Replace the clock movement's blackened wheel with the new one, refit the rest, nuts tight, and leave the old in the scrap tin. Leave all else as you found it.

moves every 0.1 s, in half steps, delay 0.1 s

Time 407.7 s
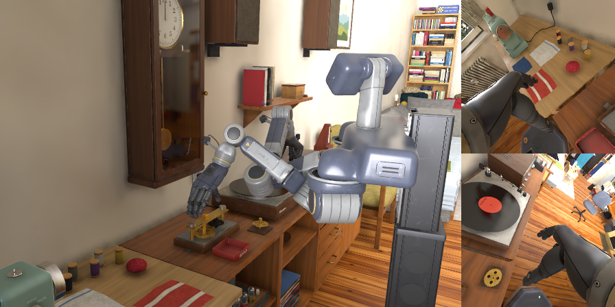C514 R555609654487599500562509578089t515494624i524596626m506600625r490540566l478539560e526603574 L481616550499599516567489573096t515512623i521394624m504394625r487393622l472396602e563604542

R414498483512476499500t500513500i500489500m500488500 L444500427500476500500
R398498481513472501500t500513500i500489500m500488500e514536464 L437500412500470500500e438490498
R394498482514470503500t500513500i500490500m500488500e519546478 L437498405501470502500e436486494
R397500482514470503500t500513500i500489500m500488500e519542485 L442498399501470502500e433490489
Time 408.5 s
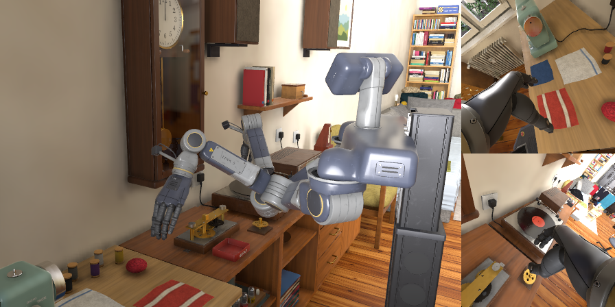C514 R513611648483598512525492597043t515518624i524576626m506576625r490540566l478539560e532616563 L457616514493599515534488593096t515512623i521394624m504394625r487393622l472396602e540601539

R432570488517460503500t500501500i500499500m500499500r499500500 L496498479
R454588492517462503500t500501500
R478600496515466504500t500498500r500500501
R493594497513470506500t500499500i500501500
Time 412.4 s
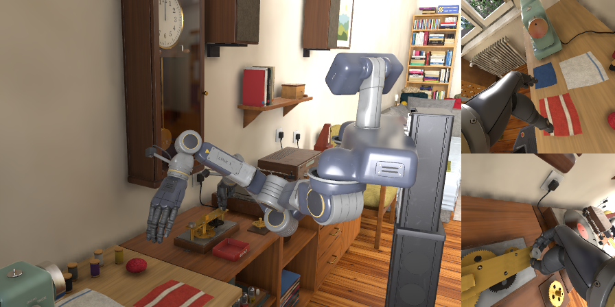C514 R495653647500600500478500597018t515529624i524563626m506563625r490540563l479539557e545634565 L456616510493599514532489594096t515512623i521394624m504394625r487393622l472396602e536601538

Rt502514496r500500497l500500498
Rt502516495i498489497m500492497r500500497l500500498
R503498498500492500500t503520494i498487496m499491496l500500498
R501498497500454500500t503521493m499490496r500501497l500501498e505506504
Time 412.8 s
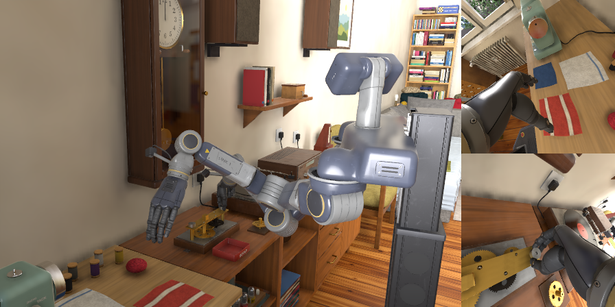C514 R495653647500600500477500597018t515529624i524563626m506563625r491540560l479539554e545634565 L456616510493599514532489594096t515512623i521394624m504394625r487393622l472396602e536601538

R501498497498416501500i498486495
R501498497498400501500t502520493l500501499
R501498497500396500500r499501499l500501499
R502498496501394502500
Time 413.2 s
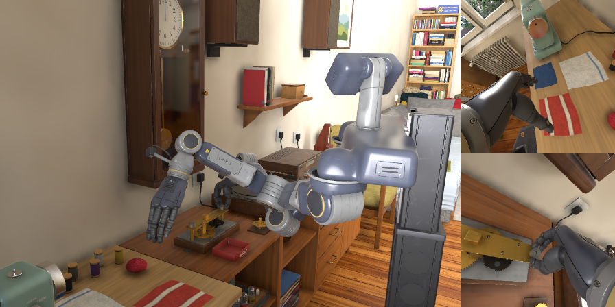C514 R495653648500600499425501566017t516530624i524563626m505562625r491541557l479540552e547636570 L456616510493599514532489594096t515512623i521394624m504394625r487393622l472396602e536601538

R501498494501394502500
R501498494500394500500r500501499l500501499e484466580
R501498494498394501500
R501498494498394501500
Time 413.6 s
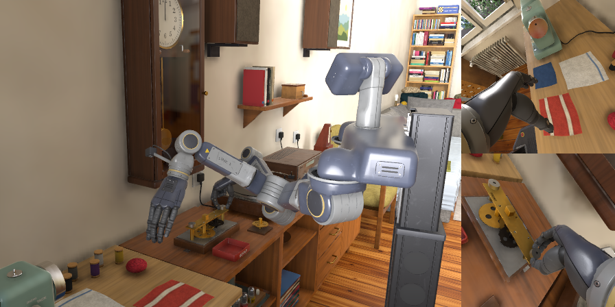C514 R494653648500600500400500491018t515529624i524563626m505562625r490542556l478541551e545632585 L456616510493599514532489594096t515512623i521394624m504394625r487393622l472396602e536601538

R504496495500402500500
R504496495500440500500
R504496495499480498500
hold
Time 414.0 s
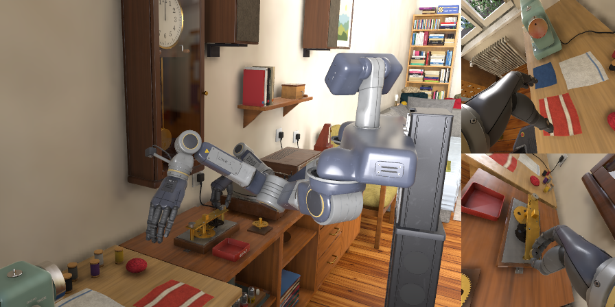C514 R494653648500600500421500439018t515529624i524563625m505561625r490542556l478542551e544623601 L456616510493599514531489594096t515512623i521394624m504394625r487393622l472396602e536601538

hold
Rt502516495i499490497m500494497r500501500
Rt501505499i500497499m500498499
Rt500499500i500501500m500501500r500499500
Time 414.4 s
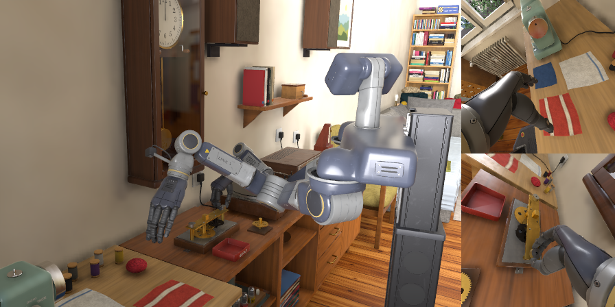C514 R494653648500600500421500439018t515529624i524563626m505562625r490543556l478542551e544623601 L456616510493599514532489594096t515512623i521394624m504394625r487393622l472396602e536601538

R505498497t500498500i500502500m500502500r500499500
R505498497t500497500i499503500m500503500
Rt500496500i500504500m500504500
Rt500490500i500512500m500513500r500500503l500499503
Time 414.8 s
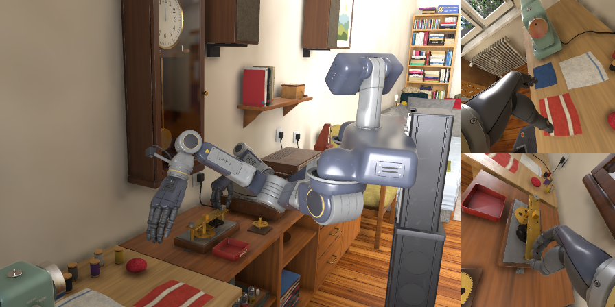C514 R495653647500600500421500439025t515526624i524566626m505566625r490542556l478542551e545623601 L456616509493599514532489594096t515512623i521394624m504394625r487393622l472396602e536601538

Rt500492500i500510500m501513500r500499503
Rm501508500r500499507l501498506
R501498497l500499503
R499498496
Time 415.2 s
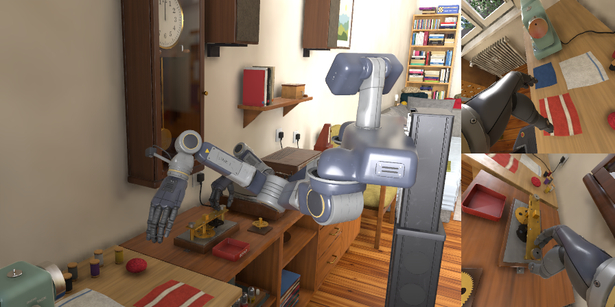C514 R495653647500600500421500439043t514518624i524576626m506577625r490540561l478540555e545623601 L456616510493599514532489594096t515512623i521394624m504394625r487393622l472396602e536601538

R486498486r500500502l500500502
R474498479r500500502
R472498487500502500500
R476498499501504502500r500500502l500500502
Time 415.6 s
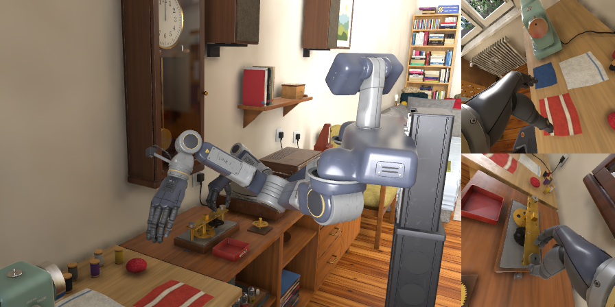C514 R491653645501600500421500439048t515513624i524576626m506577625r490540565l478540558e544623600 L456616510493599514532489594096t515512623i521394624m504394625r487393622l472396602e536601538

R476498499501506502500t500507500
R476496492500506500500t500509500
R481496482500504500500t501511500l501499501
R486496476500506500500t504513500
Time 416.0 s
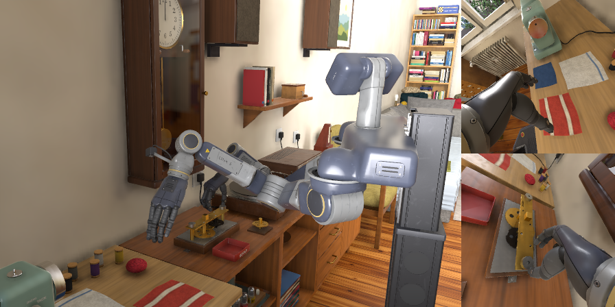C514 R486653646500600500418500443051t511510624i524576626m506577625r490540566l478540559e542621601 L456616510493599514532489594096t515512623i521394624m504394625r487393622l472396602e536601538

R498498472500506500500t507513500e493510476
R510498472500506500500t509511500
R519500478500506500500t510504500
R524500489500506500500t508499500
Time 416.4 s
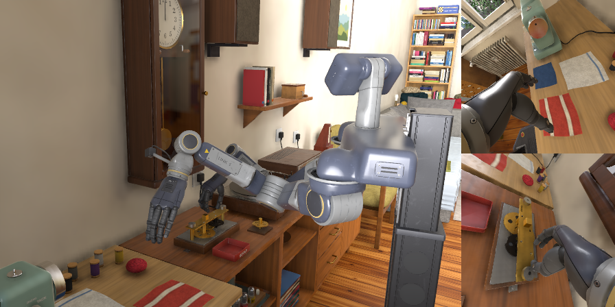C514 R485653641500600500416500446035t514526624i524576626m506577625r490540566l479539560e541623596 L456616509493599514531489594096t515512623i521394624m504394625r487393622l472396602e536601538

R524500501500508500500t504496500
R520498508500508500500t502494501
R516498516500506500500t499492501
R509498521500504500500t497492501
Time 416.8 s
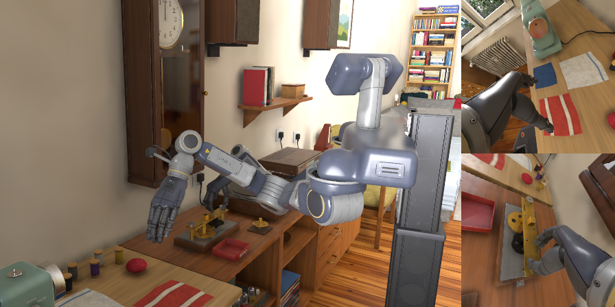C514 R490653641500600500413500450036t522525624i524576626m506577625r490540566l479539560e543626593 L456616509493599514532489594096t515512623i521394624m504394625r487393622l472396602e536601538

R501498523500506500500t494491501
R492498524500506500500t492491500
R483498521501506502500t489494500
R474498512501504502500t488500499
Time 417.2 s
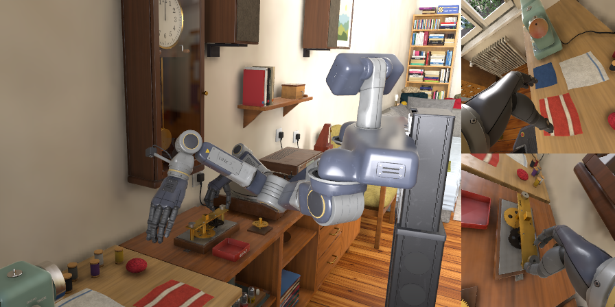C514 R490653646500600499411500454049t522512625i524576626m506577625r490540566l479539560e543624596 L456616509493599514532489594096t515512623i521394624m504394625r487393622l472396602e536601538

R474496498501504502500t490505499
R477496487501506502500t493508499
R483496478500506500500t497510500
R492496474500504500500t502510500
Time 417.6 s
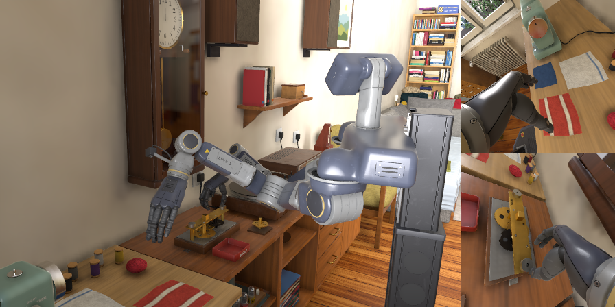C514 R485653646500600500409500458051t507510623i524576626m506577625r490540566l479539560e542623597 L456616510493599514532489594096t515512623i521394624m504394625r487393622l472396602e536601538

R504498473500504500500t506510501
R511498473500506500500t510508501
R520498479500506500500t514504501
R527500489499506498500t515498502
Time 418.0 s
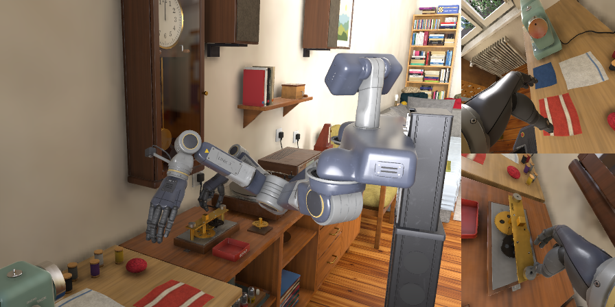C514 R486652642499600500408499462033t508528623i524576626m506577625r490540566l479539560e542626592 L456616509493599514531489594096t515512623i521394624m504394625r487393622l472396602e536601538

R527502504499508498500t512492502
R522502514500508500500t508489502
R514502522500506500500t503488501
R507502524500506500500t498487501
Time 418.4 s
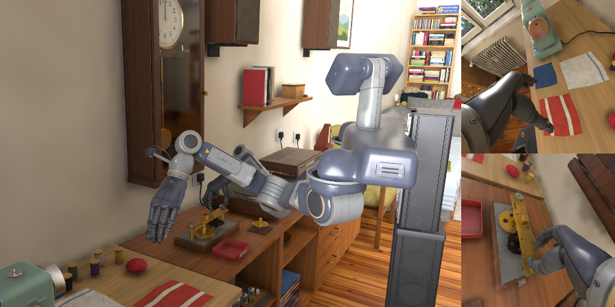C514 R490653643500600500406500466038t525523624i524576626m506577625r490540566l479539560e543628592 L456616509493599514532489594096t515512623i521394624m504394625r487393622l472396602e536601538

R495500525500506500500t494489501
R486498522500506500500t493492500
R480496513503506501500t491498500
R476496504503504501500t490504500
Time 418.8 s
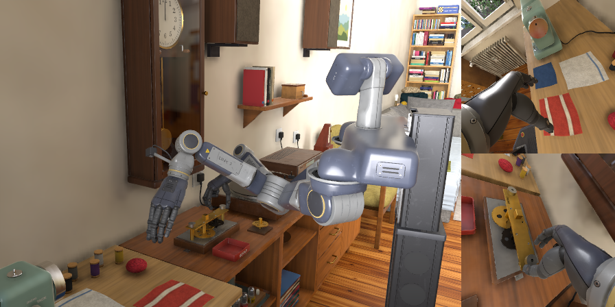C514 R489653648500600499404500471054t523508625i524576626m506577625r490540566l479539560e543626594 L456616510493599514532489594096t515512623i521394624m504394625r487393622l472396602e536601538

R476496492501504502500t490509500
R479496483501506502500t493513499e490494485
R486496476500506500500t498515499
R494496470500504500500t503516500
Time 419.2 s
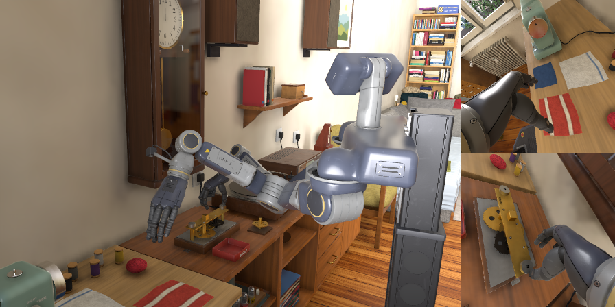C514 R485653647500600500403500475053t506508624i524576626m506577625r490540566l479539560e542625593 L456616510493599514532489594096t515512623i521394624m504394625r487393622l472396602e536601538

R506498469500504500500t509514500
R516498473498506501500t514510501
R522500483497506499500t516503501
R527502497499506498500t514495502
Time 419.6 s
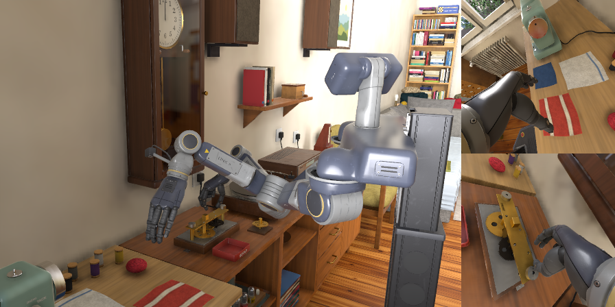C514 R486652642500600500402500479031t513530622i524576626m506577625r490540566l479539560e542628588 L456616509493599514531489594096t515512623i521394624m504394625r487393622l472396602e536601538

R526502509500508500500t509491502
R520502516500506500500t504488502
R512502514500504500500t499486502
Rt495487502
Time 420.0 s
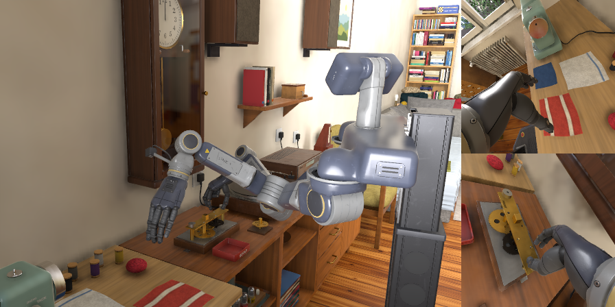C514 R490652644500600500402500482036t524525623i524576626m506577625r490540566l479539560e543629588 L456616509493599514531489594096t515512623i521394624m504394625r487393622l472396602e536601538

Rt493489501
Rt491493500
Rt491497500
R498496508500502500500t493500500
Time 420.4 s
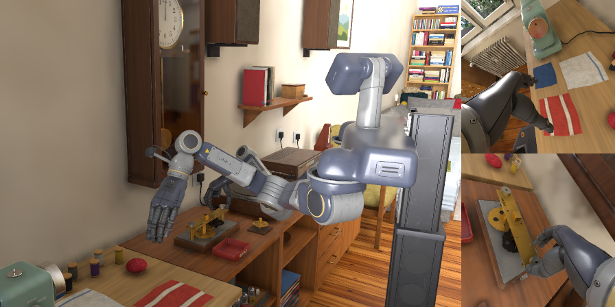C514 R490653645500600500401500483050t517511625i524576626m506577625r490540566l479539560e544629589 L456616510493599514532489594096t515512623i521394624m504394625r487393622l472396602e536601538

R495496518500504500500t495503500
R489498519500506500500t496505499
R483498511500506500500t499507499
R481496503t500508499
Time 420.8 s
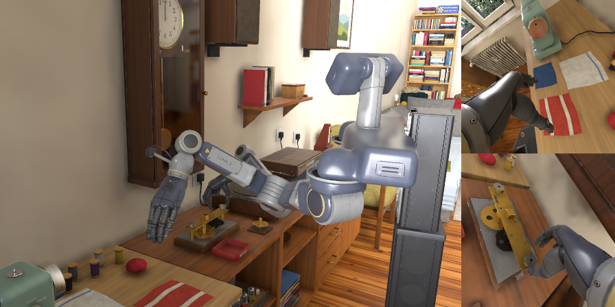C514 R488653649500600499401500487050t511511624i524576626m506577625r490540566l479539560e543627591 L456616510493599514532489594096t515512623i521394624m504394625r487393622l472396602e536601538

R478498496502504499500t502509500
R481498486500506500500t504508500
R486496476501506502500t505508500
R496498472500506500500t508507500
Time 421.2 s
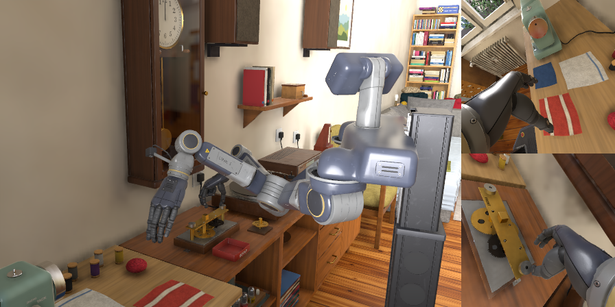C514 R484652649500600500400500491045t508517624i524576626m506577625r490540566l479539560e542626591 L456616510493599514532489594096t515512623i521394624m504394625r487393622l472396602e536601538

R506500469500506500500t510504500
R517500474500506500500t510498501
R523502484499506498500t508494501
R527502497499508498500t505491502
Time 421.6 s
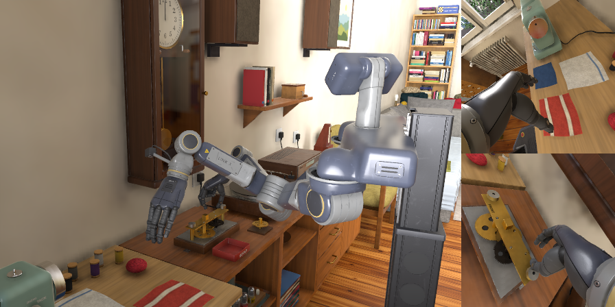C514 R485652644500600500400500495035t516526623i524576626m506577625r490540566l479539560e543629586 L456616509493599514531489594096t515512623i521394624m504394625r487393622l472396602e536601538

R526502507500508500500t502490502
R522502514500506500500t499489501
R516502521500506500500t495489501
R507500524500506500500t493491500
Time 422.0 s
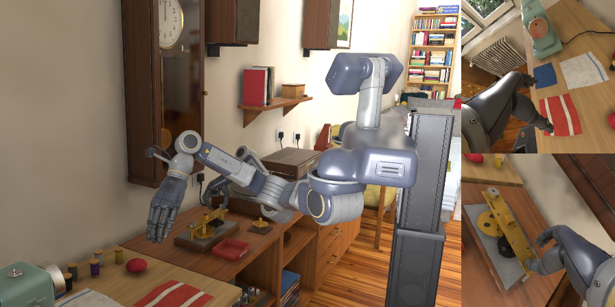C514 R489652645500600500400500500042t524519624i524576626m506577625r490540566l479539560e544631585 L456616509493599514531489594096t515512623i521394624m504394625r487393622l472396602e536601538

R496498527500506500500t491495500
R487498521500506500500t489500500
R482498512501504502500t490506500e488486503
R477498501503504501500t492510500
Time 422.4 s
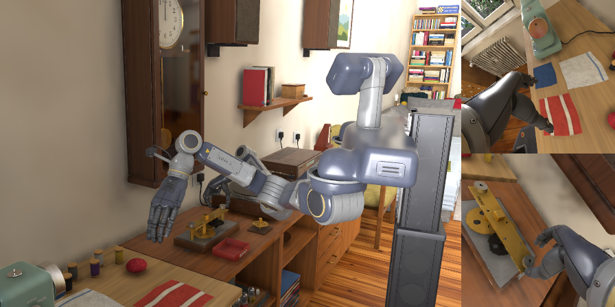C514 R488652651500600499400500505055t516506625i524576626m506577625r490540566l479539560e543629588 L456616510493599514532489594096t515512623i521394624m504394625r487393622l472396602e536601538

R478498488502506499500t496512499
R484496479500506500500t501512499
R492496474501504502500t506509500
R500498471500504500500t509507500
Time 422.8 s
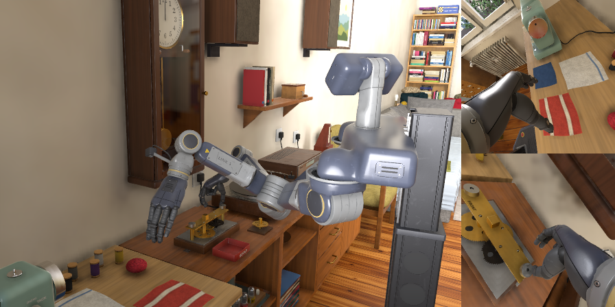C514 R484652650500600500400500509044t505517623i524576626m506577625r490540566l479539560e542628587 L456616510493599514532489594096t515512623i521394624m504394625r487393622l472396602e536601538

R510498472499506498500t511502501
R520500479500508500500t512497501
R527502489500506500500t510492502
R529504500499506498500t506489502
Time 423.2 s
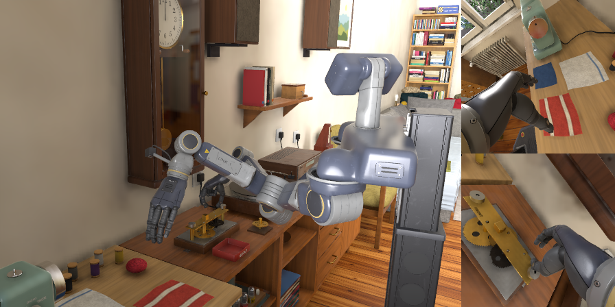C514 R485652645499600500401499513033t516528623i524576626m506577625r490540566l479539560e543630583 L456616509493599514531489594096t515512623i521394624m504394625r487393622l472396602e536601538

R527504511499506498500t502488502
R518502519500506500500t498490501
R509500525500506500500t494494500
R499498524500506500500t493499500
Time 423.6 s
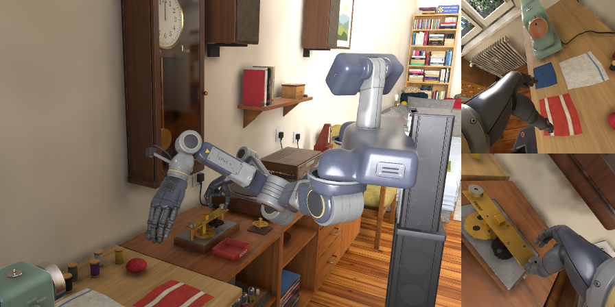C514 R490652648500600500401500517049t523512625i524576626m506577625r490540566l479539560e544632583 L456616509493599514532489594096t515512623i521394624m504394625r487393622l472396602e536601538

R489498519501506502500t492503500
R481498511501506502500t495506500
R477498501500506500500t498508500
R478498493500506500500t501509500
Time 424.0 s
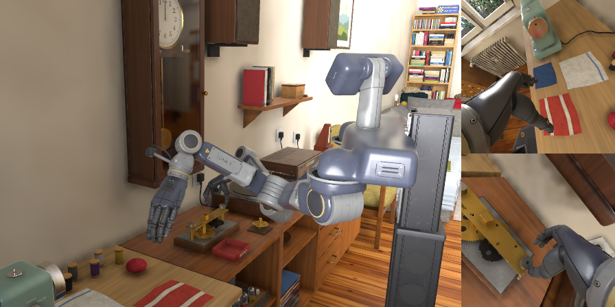C514 R487652652500600500402500522051t511511624i524576626m506577625r490540566l479539560e543630585 L456616510493599514532489594096t515512623i521394624m504394625r487393622l472396602e536601538

R483498482500506500500t505508500
R491498475500506500500t507506500
R497500471500506500500t509502500
R508500473502506499500t508496501
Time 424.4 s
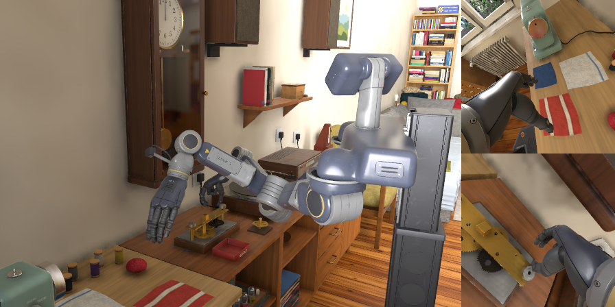C514 R484652650500600499403500526037t512524624i524576626m506577625r490540566l479539560e542629584 L456616510493599514531489594096t515512623i521394624m504394625r487393622l472396602e536601538

R518498481502506499500t504495500
R525498491500506500500t501493501
R526500499500506500500t498493500
R523500509500506500500t497494500
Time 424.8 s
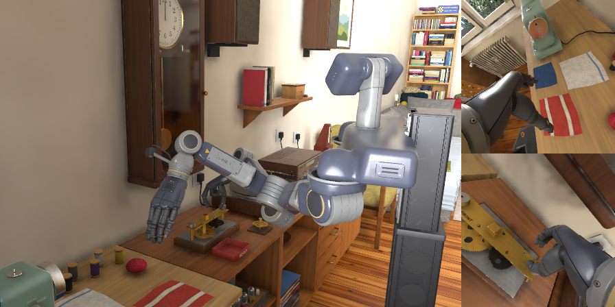C514 R487652646500600500405500530041t520520624i524576626m506577625r490540566l479539560e544632580 L456616509493599514531489594096t515512623i521394624m504394625r487393622l472396602e536601538

R520500516t495496500e499496503
R529500507500502500500t493499500
R533498495t494502500
R522498490t498502500
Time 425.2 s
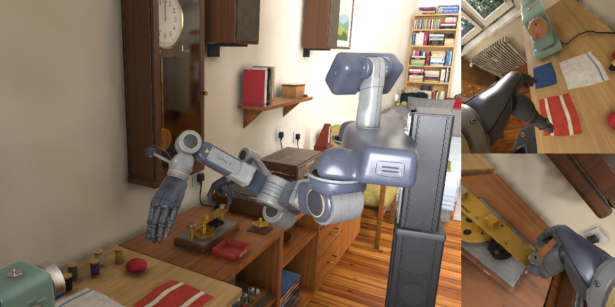C514 R493652648500600500406500533047t516514624i524576626m506577625r490540566l479539560e545633579 L456616510493599514532489594096t515512623i521394624m504394625r487393622l472396602e536601538

R508496494t500502500
Rt501502500
hold
Rt501504500i500495500m500496500
Rt500505500i500494500m500495500
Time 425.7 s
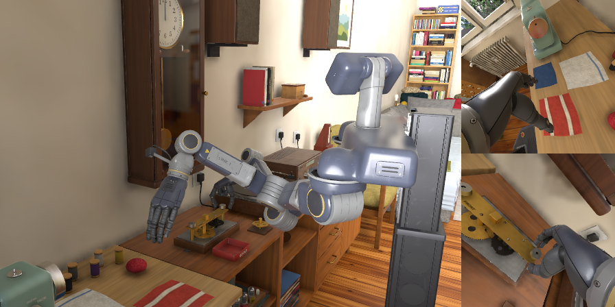C514 R494652647500600500406500533043t515517624i524575626m506576625r490540566l479539560e546635578 L456616510493599514532489594096t515512623i521394624m504394625r487393622l472396602e536601538

R502500499i500494500m500495500
Rt500504500i500494500m500495500
Rt500504500i500494500m500495500
Ri500494500m500495500
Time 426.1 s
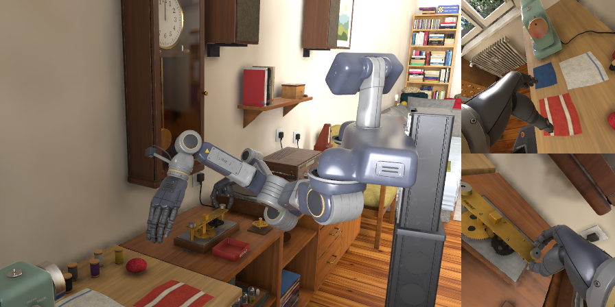C514 R495652647500600500406500533032t515522624i524568626m506570625r490540566l479539560e546635578 L456616510493599514532489594096t515512623i521394624m504394625r487393622l472396602e536601538

Rt500504500i500494500m500495500
Rt500504500i500494500m500495500
Rt500504500i500498499m500495500
Rt500504500i500499499m500495500
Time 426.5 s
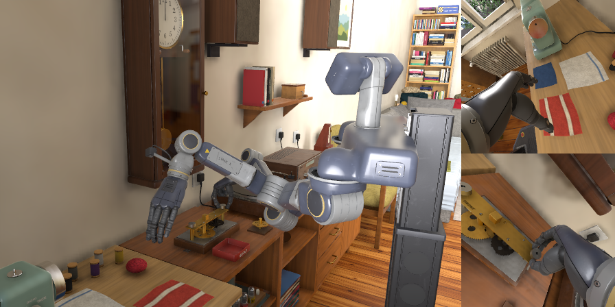C514 R494652647500600500406500533021t515527624i524563626m506564626r490540566l479539560e546635578 L456616509493599514531489594096t515512623i521394624m504394625r487393622l472396602e536601538

Rt500502500m500500499
Rt500504499i499495499m500498499r500500499l500500499
Rt500508498i499492499m500496498r500500497l500500498
Rt500507498l501500497
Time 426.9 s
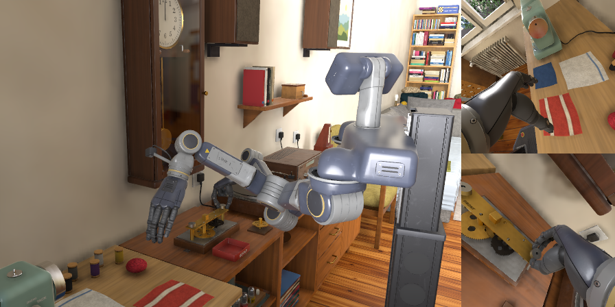C514 R494652647500600500406500533020t515528624i524563626m506564625r490540566l479539559e546635578 L456616509493599514532489594096t515512623i521394624m504394625r487393622l472396602e536601538

Rm500495498r500500497
Rt501507498r500500497l501501497
Rt501509498m500495498
Rt501510498i498493498m499494498r500500497l500500498
Rr500500497l500500498
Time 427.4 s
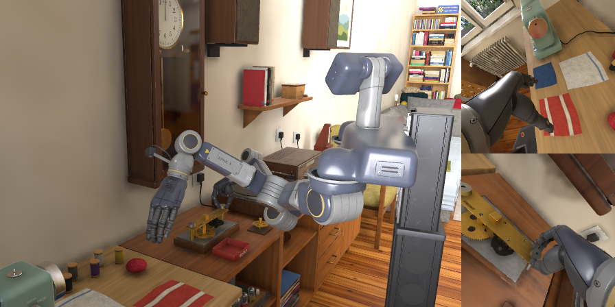C514 R494652647500600500406500533019t515528624i524561626m507563625r491540562l479539555e546635578 L456616509493599514531489594096t515512623i521394624m504394625r487393622l472396602e536601538

Rl500500498
Rr499501497l500501498
R502494499
R502478503500502500500
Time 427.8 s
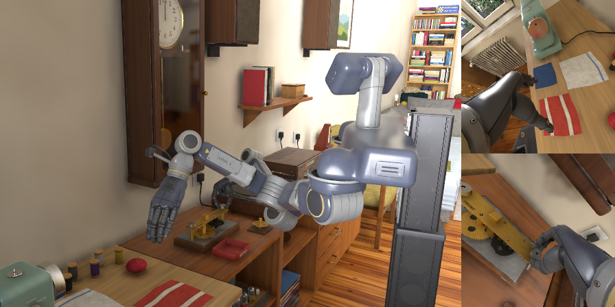C514 R494652647500600500406500533019t515528624i524562626m506563625r490541558l479540553e546634578 L456616509493599514531489594096t515512623i521394624m504394625r487393622l472396602e536601538

R503462515t501510497r500501499l500501499
R507466550500504500500
R507486579500506500500
R507522587501508502500m500496498r500501499l500501499
